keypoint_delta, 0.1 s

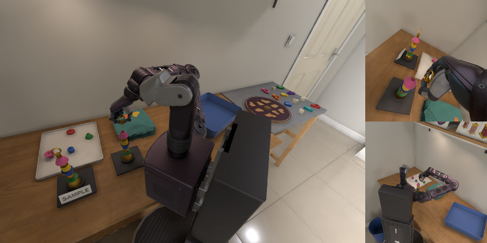R -204 445 501, 5 98 -18, -96 0 -28, 4, tips 15 26 90, 15 47 92, 6 38 53, -9 35 47, -18 35 43. Base. Camera 656, 6 63 77, 100 -10 0

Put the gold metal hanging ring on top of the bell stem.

R500502497498500498506500501t500504498i501494497m500500500r500500500l500500500 B500500500
